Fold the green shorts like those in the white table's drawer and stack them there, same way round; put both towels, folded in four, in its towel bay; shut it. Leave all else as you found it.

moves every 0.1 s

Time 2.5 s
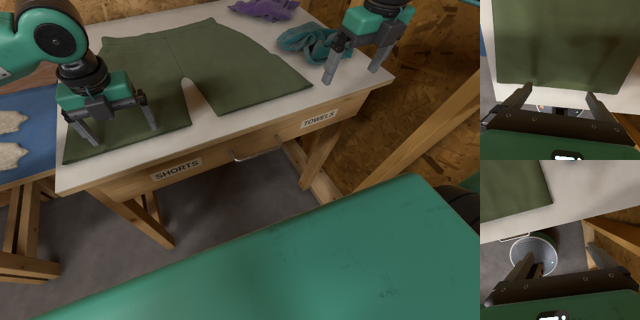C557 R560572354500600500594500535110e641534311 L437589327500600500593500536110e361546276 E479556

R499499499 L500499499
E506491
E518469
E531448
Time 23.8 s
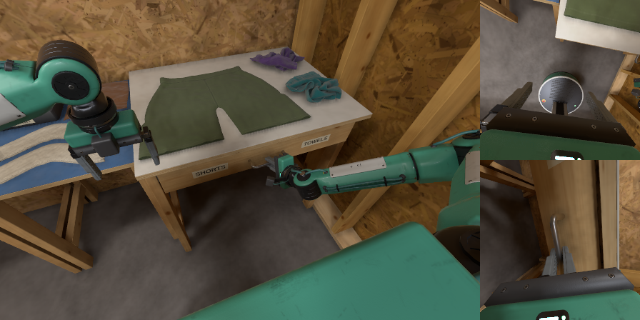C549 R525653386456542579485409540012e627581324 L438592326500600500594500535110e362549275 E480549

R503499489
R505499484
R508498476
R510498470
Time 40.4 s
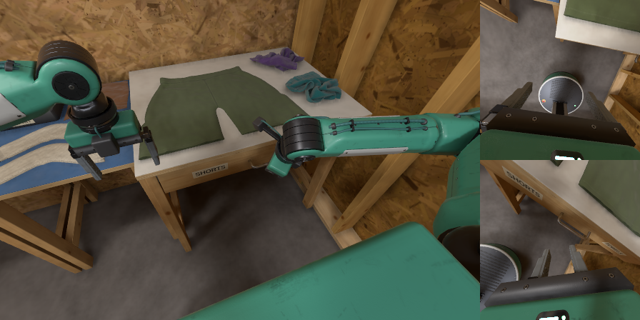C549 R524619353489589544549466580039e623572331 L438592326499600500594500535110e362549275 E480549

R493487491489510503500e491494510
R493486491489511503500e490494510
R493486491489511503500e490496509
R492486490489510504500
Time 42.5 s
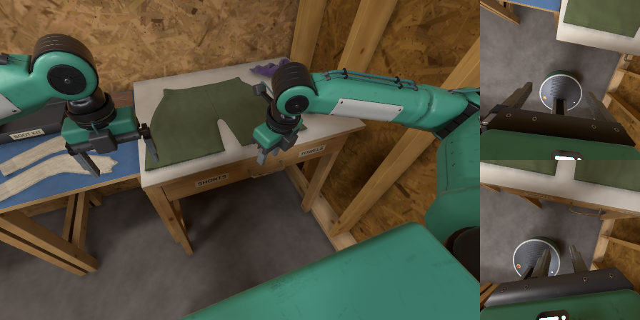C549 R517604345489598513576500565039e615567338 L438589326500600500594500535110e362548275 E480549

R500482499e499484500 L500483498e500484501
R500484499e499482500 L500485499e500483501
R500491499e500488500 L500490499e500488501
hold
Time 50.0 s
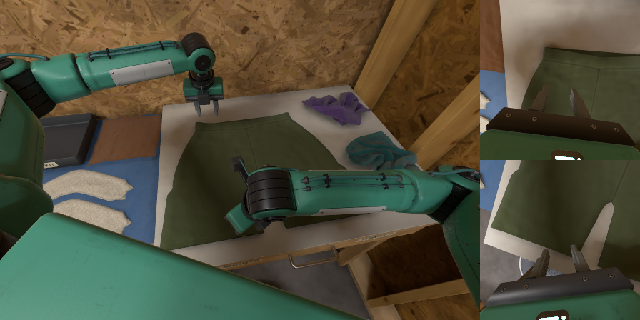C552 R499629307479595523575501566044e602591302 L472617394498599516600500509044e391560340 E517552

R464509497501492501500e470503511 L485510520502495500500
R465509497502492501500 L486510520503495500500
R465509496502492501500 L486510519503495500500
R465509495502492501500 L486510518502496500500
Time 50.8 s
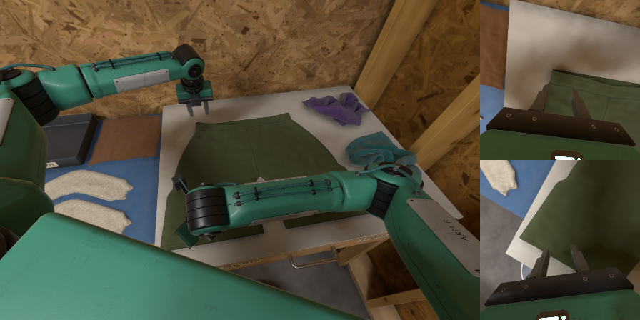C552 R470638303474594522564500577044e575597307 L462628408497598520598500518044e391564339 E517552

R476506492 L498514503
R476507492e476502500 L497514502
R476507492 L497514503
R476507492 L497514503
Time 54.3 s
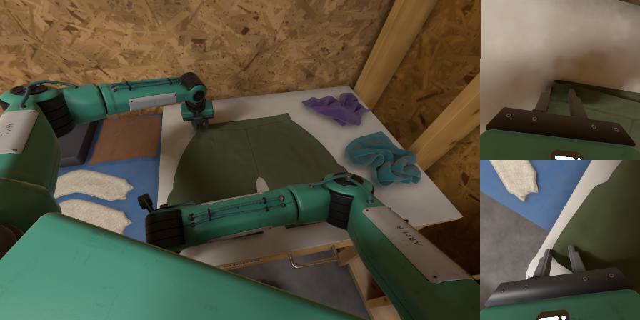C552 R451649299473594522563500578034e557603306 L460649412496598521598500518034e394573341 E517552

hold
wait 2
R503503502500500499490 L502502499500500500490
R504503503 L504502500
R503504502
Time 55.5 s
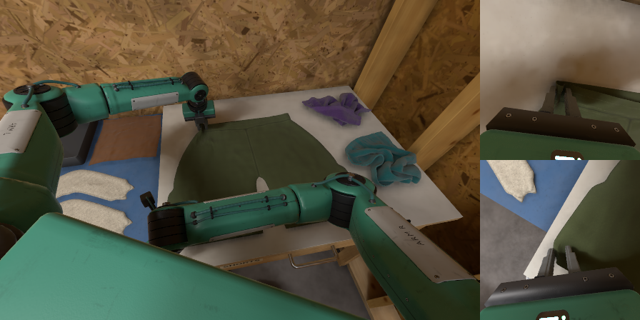C552 R452649300473594522564501577015e558603306 L462649412497598520598500518014e396573341 E517552

R503504502500500499500 L503502499
L501502499
hold
hold
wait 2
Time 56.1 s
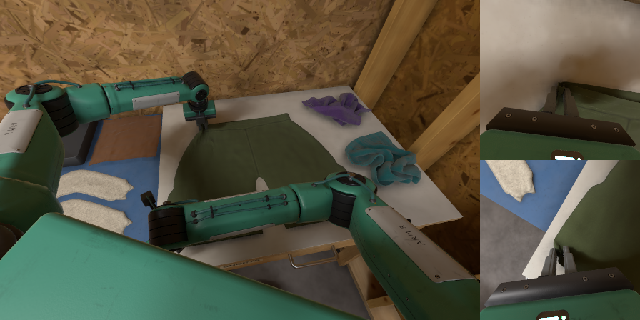C552 R452649300473594522563500577015e558603306 L462649412496598520598500518014e396573341 E517552

R502503501500500500493 L501502499500500500493
R503503502500500500493 L502502500500500500493
L502502500
R502504501 L502502499
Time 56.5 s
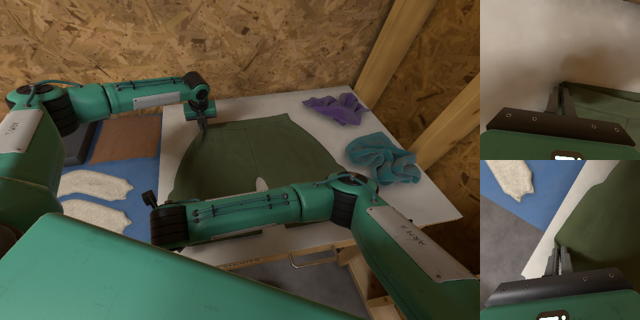C552 R453649301473594521563500578006e559603306 L463649412497598520598500518008e396573342 E517552

L502503499
hold
hold
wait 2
R503489501 L501493500
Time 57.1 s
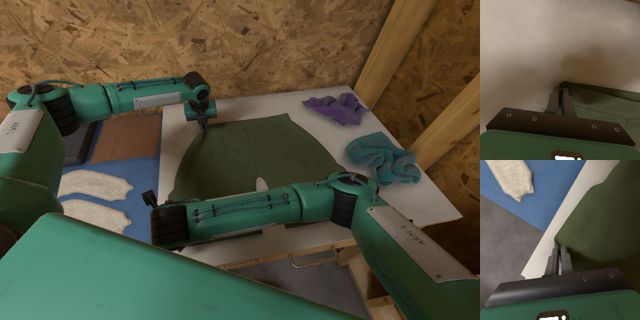C552 R453648301473594521563500578005e559603306 L463649412496598520598500518007e397573342 E517552

R505475502500501499500e501487507 L502484500e500491502
R506468501500502500495e502484508 L504479500501500500500
R508467499500502500500 L505477499
R511468499499503500500 L506478499501500501500
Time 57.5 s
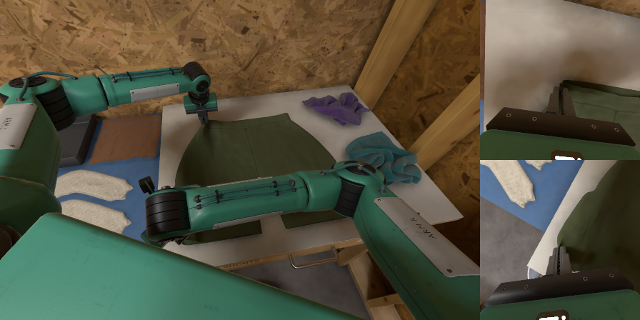C552 R456635301474594522565501576002e560597308 L464640412496598521598500518006e396569342 E517552

R513469501499504500500 L508480501501501501500
R516470502499504500500 L510482501501501501500
R518471503498505500500 L511482501
R520472503498506500500 L512481501502500501500
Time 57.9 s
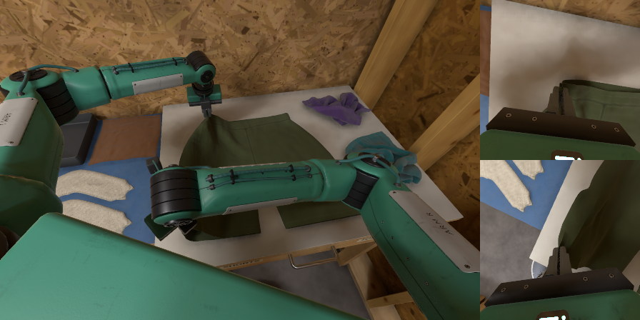C552 R463622303475595521570503571002e564592310 L469633412495597522598501517006e398566343 E517552

R523473503498507500500 L513482502502501501500
R525474503498507501500 L515483502
R527476504498507501500e522489502 L516484502501501501500
R529477504498508500500e527476505 L517485502502501502500
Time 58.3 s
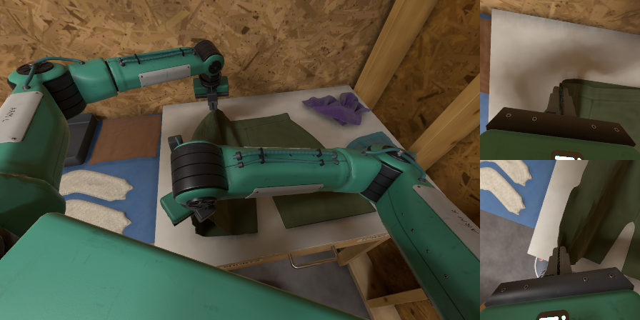C552 R474610305477595521578505563002e572588311 L475625414494597524599502516006e403564345 E517552

R532478504497509500500e531475503 L518486502502501502500
R533479505497510501500e532484499 L519487502502501501500
R534481505497510501500e535482497 L520488502502501501500e518494507
R536483505497510501500e539477495 L521488502502502501500
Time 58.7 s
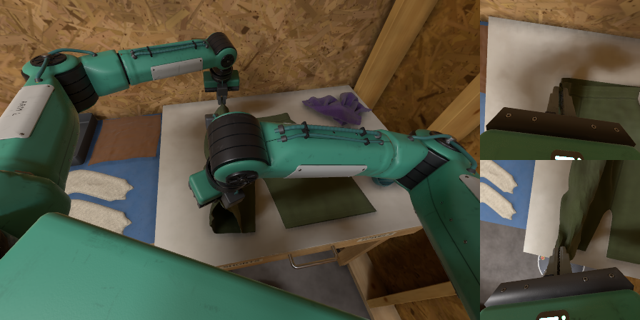C552 R489602307478596520586509550002e586578311 L483620415493596527599504514006e410561348 E517552

R537485505497510501500e539485491 L522489502503502501500
R539486505497511501500e538493488 L523491503503501501500
R539488506497511501500 L522492503502501502500
R540491507497511502500 L523493503502502502500
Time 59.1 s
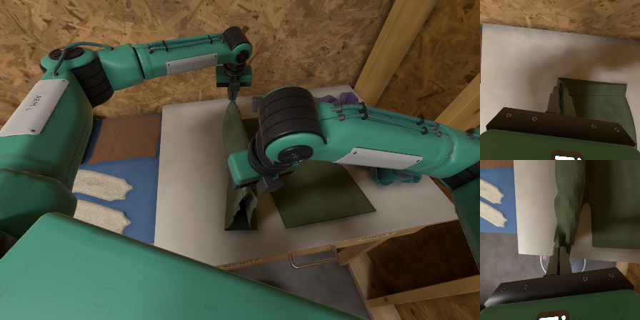C552 R506596311479596519593513535002e602573307 L493616417491595530599506512006e418559351 E517552

R541493506497512502500 L524494503503502501500
R542494505497512502500 L525495503503502501500
R541496506497511502500 L524496503503501501500
R541499507497511502500 L524498503503501501500e527497504
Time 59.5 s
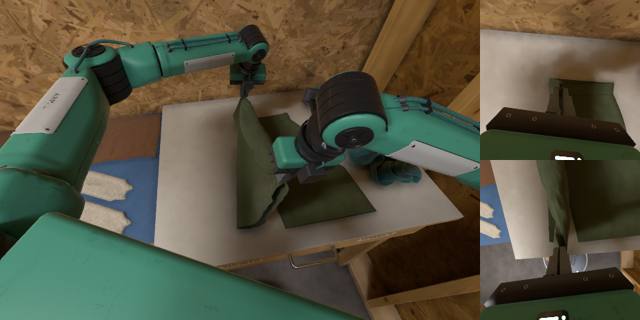C552 R524594314479596518597518518002e619574296 L504615419490594534599507510006e428559353 E517552

R542501506497511502500 L524500503502502502500
R541502506498511502500 L523500503502502502500
R540504506498511503500 L523502503503502501500
R539507506498511503500 L523503503503502501500
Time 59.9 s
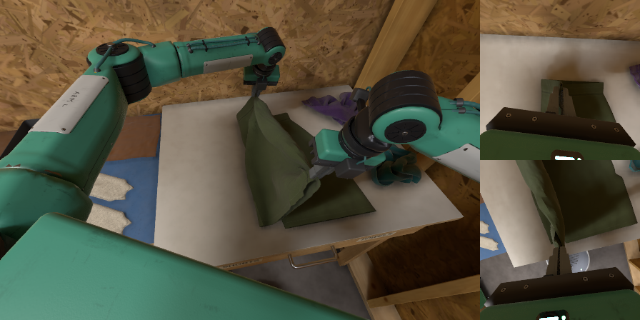C552 R542596318478596518597523500002e634577282 L514616421489592537599509507006e438558354 E517552

R539509506498511502500 L522504503503502501500
R538510505498511502500 L521505503
R537512505498511503500 L520507503502501501500
R535514505499510502500 L520508503503502501500
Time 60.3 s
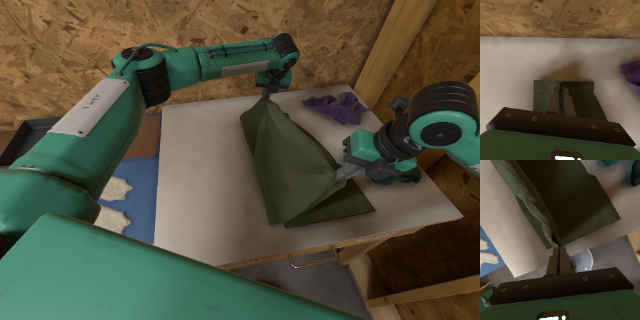C552 R559601321477595519595527484002e645580266 L524619423488591540599511505006e449561353 E517552

R534516505499509502500 L519509502503502501500
R532517505499509502500 L518510502502501501500
R530518505499509502500e510509471 L517511502502501501500
R529520504499508502500e507510473 L515512502502502501500
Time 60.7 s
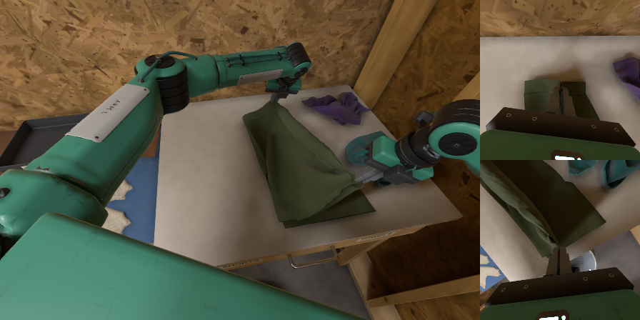C552 R573610323476595521591530471002e651582252 L532624425487589543599512504006e459564352 E517552

R525521503499507502500 L513512502502502500500
R514513502500504501500 L507507501
R503503500 L501501500501500500500
hold
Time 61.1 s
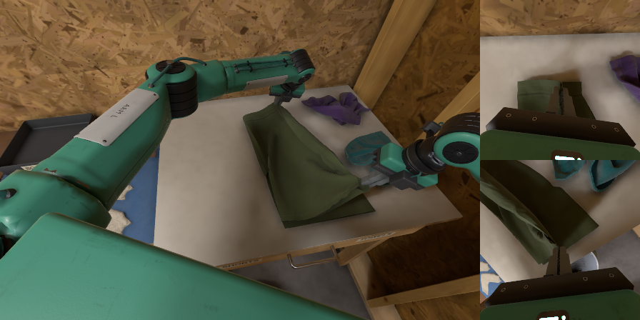C552 R579615324475594522589531466002e652584245 L535627425488589544599513503006e463566351 E517552

hold
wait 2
R498498499
L498499500
hold
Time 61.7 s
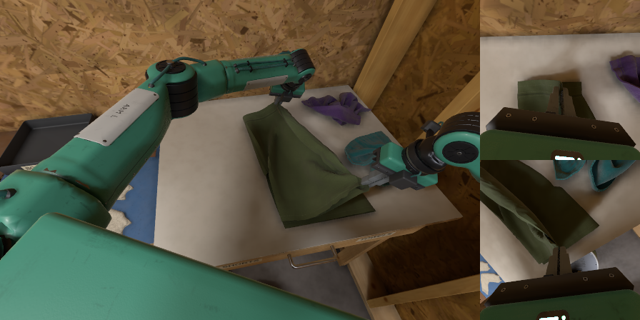C552 R579614324475594522589531466002e652584245 L535627425488589544599513503006e464566351 E517552

hold
hold
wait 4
R509510501500503501500 L505505500
R519521502499506502500 L511512502501501500500
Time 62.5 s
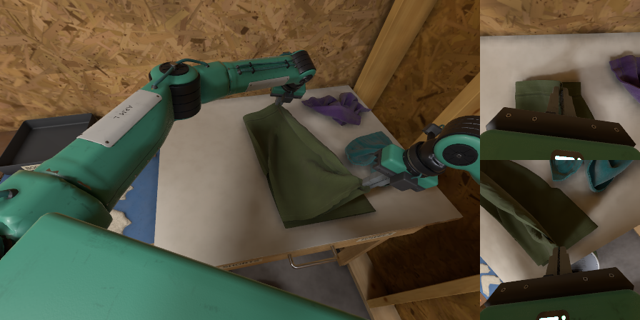C552 R582618325475594522587532464002e653585243 L537629426488589544599512502006e466567350 E517552

R523526502499506502500 L513515501502501501500
R521527501500505501500 L512515501
R516528501500504501500 L509515501501501500500
R513528501500504501500 L507515501501501500500
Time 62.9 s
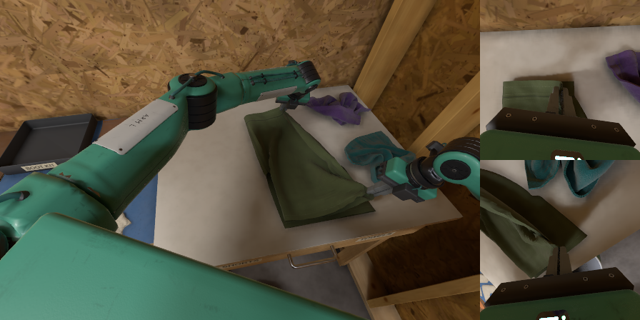C552 R590631326474594523584534457002e654587235 L542636427487588546599513501006e473571347 E517552

R511528501500503500500 L506517501
R509529500500502500500 L506517500
R507530499500502500500 L504517500501500500500
R504527498 L502515499
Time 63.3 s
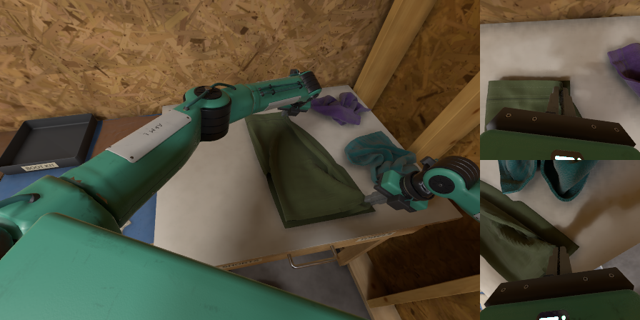C552 R594644327474594524582534454002e653590232 L545644427487588547599514501006e481576343 E517552

R501516498 L500509499
R499504499
hold
hold
hold
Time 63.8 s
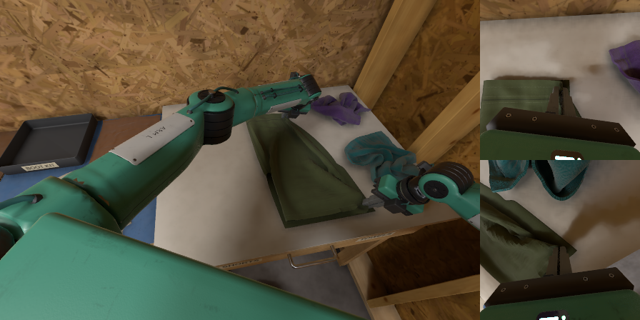C552 R594647327475594524582534454002e653592231 L545646428487587547599514501006e483578342 E517552

hold
hold
R502499497 L499499499
R506499496 L501499500
R508499495 L502499500
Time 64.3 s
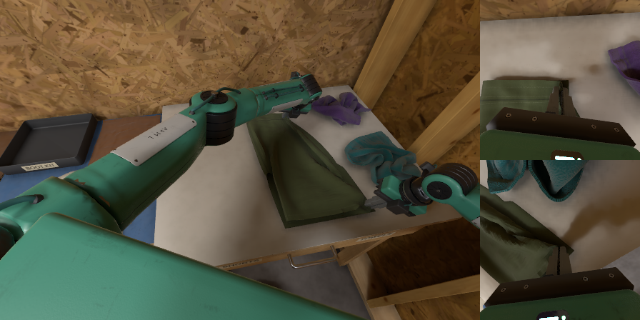C552 R596647326475594524582534454002e653591230 L546646428487587547599514501006e484578342 E517552

R508499494 L502499500
R507499495 L501499500
R506499495 L500499500
R504499496
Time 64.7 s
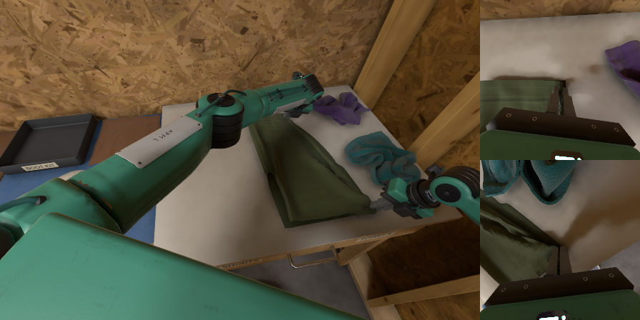C552 R600647324474593525582535454002e654589227 L547646428487588547599514501006e488578340 E517552

hold
hold
hold
R501498498499500500533 L499498500500500500529
R503497497 L500497500
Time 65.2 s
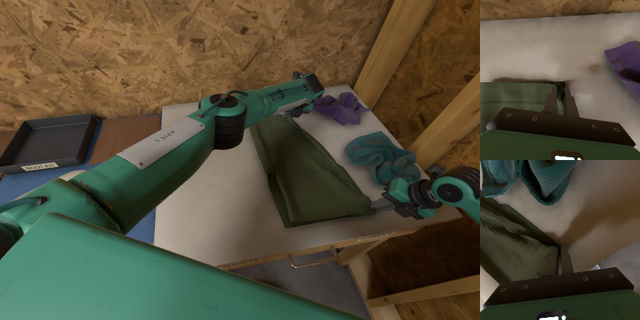C552 R600647324474594524582534454017e655589226 L548646429487588546599514501025e489578339 E517552

R503497497 L501496499
R502497498 L501496499
hold
hold
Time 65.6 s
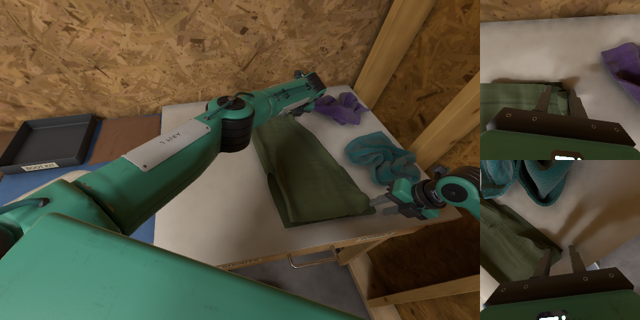C552 R601646323474594524582534454035e655588225 L549645429487588546599514501035e493577337 E517552

hold
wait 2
R501487499 L500487496
R504476498 L502476496
R505473498 L502471496
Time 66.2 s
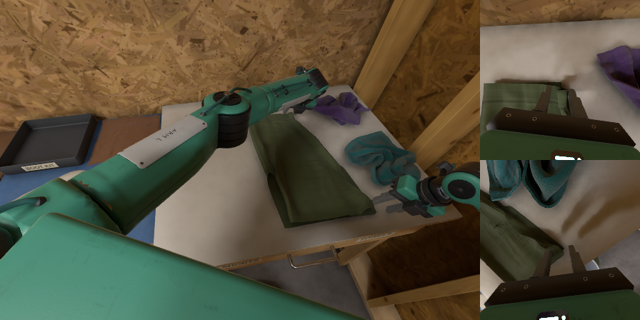C552 R602641323474594524582534454035e655586225 L550640429487588547599514501035e491575338 E517552

R504475497e504488499 L500474494e493485507
R501479497500497498500 L490477491499500499500
R497484496500495496500 L478481486497500499500
R494485496500494496500 L471482483496500498500
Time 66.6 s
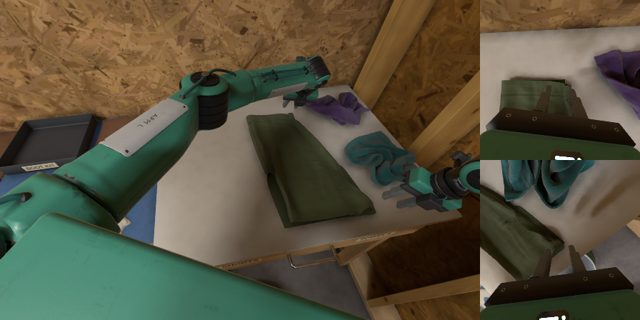C552 R603632322476594523584532457035e656582225 L546631425488588545599513501035e477568346 E517552

R494484495500494496500 L470481481496500498500
R495484494500494495500 L470480480496500498500e457489513
R495484494500494495500 L470480480496500498500e459487510
R495484495500493495500 L470481480495499498500
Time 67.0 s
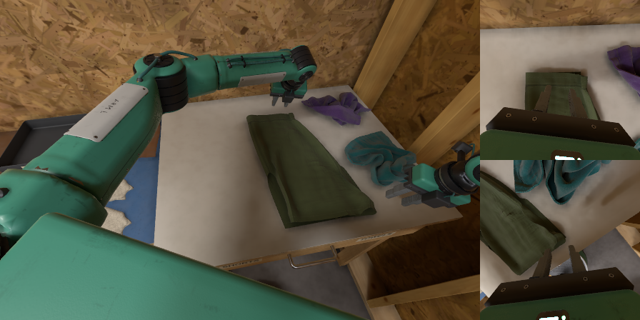C552 R602625320481596521590526465035e657580226 L534622417491591540599510500035e456562353 E517552

R495485495500493495500 L470481481495499498500
R495484495500494495500 L470480481495500498500
R495484495500494496500 L470480481495500498500
R495483495500493496500 L470480481496499498500
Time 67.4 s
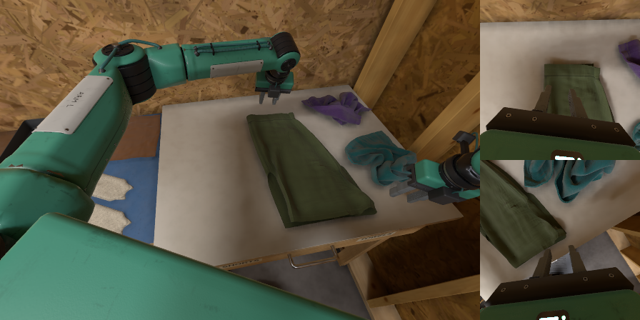C552 R600618318486597520595519475035e658578228 L521614408493594534600507500035e439558354 E517552

R495484495499493495500 L470481481496499499500
R495484495500494495500 L470481481495500499500e469491497
R495484495500494495500 L470481481495500498500
R495483495500494495500 L470480481496499498500
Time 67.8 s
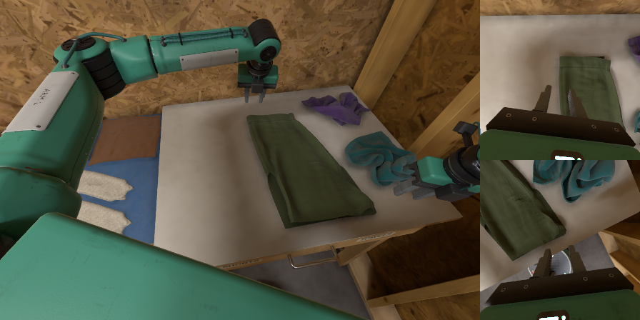C552 R599612315491598518598512485035e658577232 L508607400496596528600505500035e423555352 E517552

R495484495500493495500 L470481481496499498500
R496484495500493495500 L470481481495500498500
R496484495499494496500 L471481481495500498500
R495484495500494496500 L471481481496500499500
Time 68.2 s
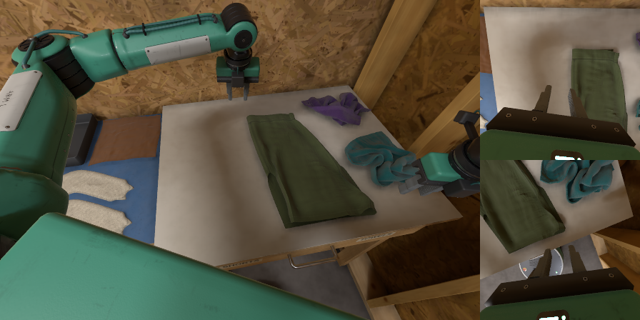C552 R597605314496598518600505495035e658575235 L496599391499598522600501501035e409553349 E517552

R495484495500494495500 L471481481496500499500e472491489
R496489496500496496500 L479487486497500499500e481494492
R498495498500498499500 L491494494
R500499499
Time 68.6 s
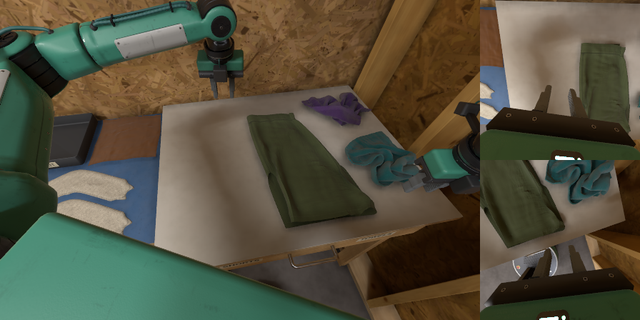C552 R596600312500598518600500501035e658573238 L488593386500598518600500501035e401551345 E517552

hold
hold
hold
B499500501
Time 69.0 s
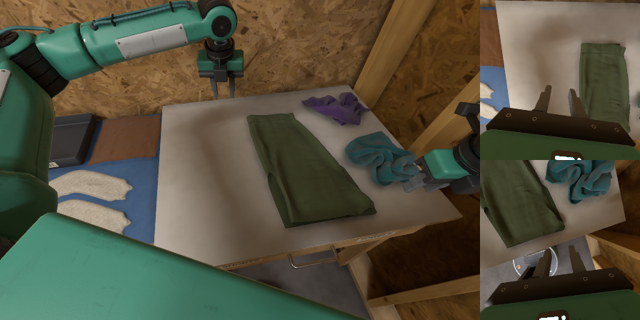C552 R596601312499598518600500501035e657573238 L488593386500598518600500501035e401551345 E517552

B493499506
B483497514
B472494522
B463492529
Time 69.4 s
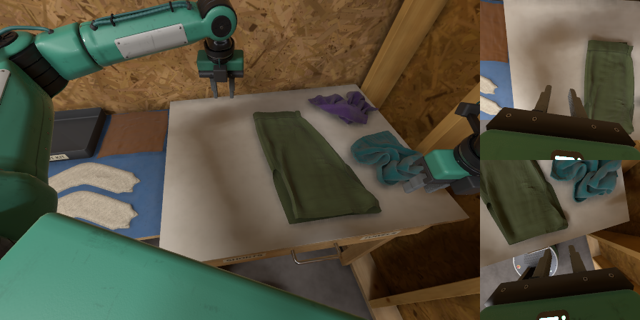C552 R595601311499598517600500501035e657573236 L487593385500598517600500501035e400550344 E517552

B454490537
B447488543
B442487547
B439486550
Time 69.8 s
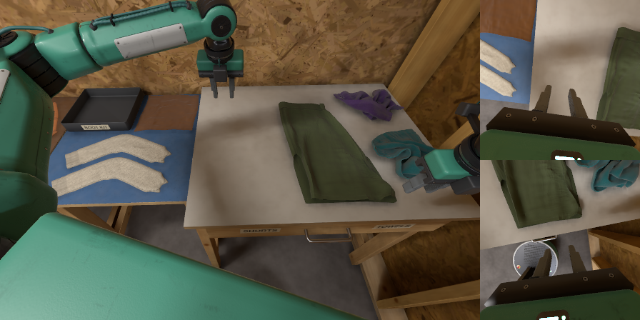C552 R596601312499598518600500501035e658573237 L488593386500598518600500501035e400550345 E517552

B438485551
B437485552
B439486550
B442487548
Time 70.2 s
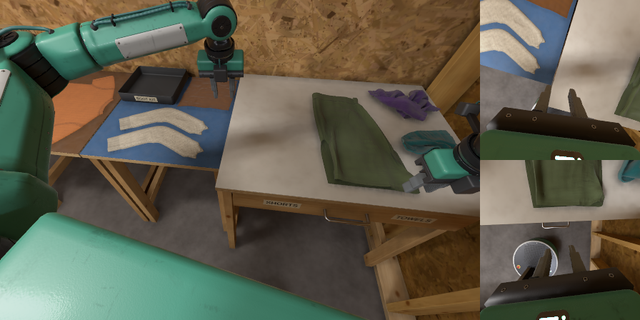C552 R596601312499598518600500501035e658573238 L488593386500598518600500501035e401551345 E517552

B447488543
B453490538
B462492531
B471494524
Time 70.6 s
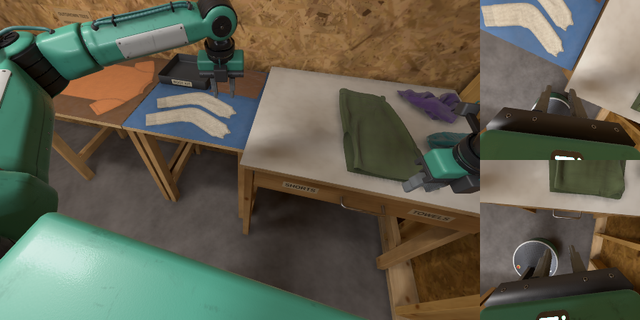C552 R596601313500598518600500501035e658574239 L488593387500598518600500501035e401551347 E517552

B481496516
B491498507
hold
hold
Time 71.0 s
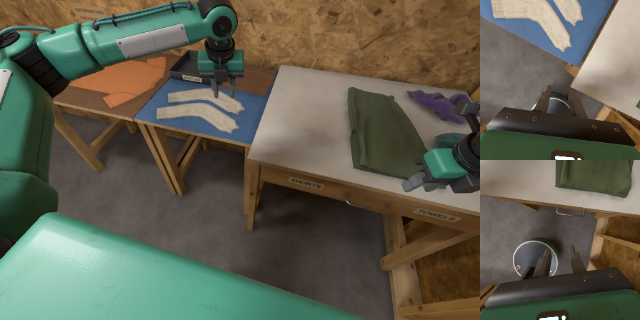C552 R596601313499598518600500501035e657574238 L488593387500598518600500501035e401551346 E517552

hold
hold
hold
hold
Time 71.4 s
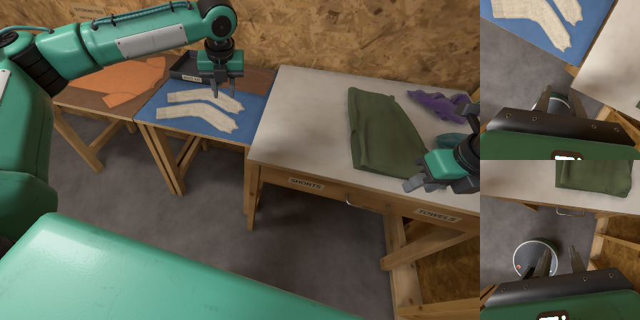C552 R596601312499598518600500501035e657573238 L488593386500598518600500501035e401551345 E517552

hold
hold
E486501
E458502
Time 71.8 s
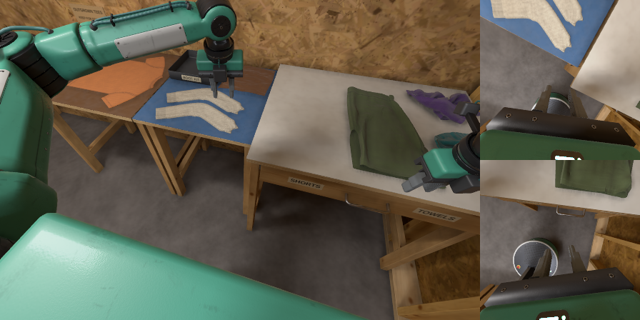C552 R595601313499598518600500502035e657573239 L486593386500598518600500502035e399551344 E516552

E425503
E401503
E395503
E408503
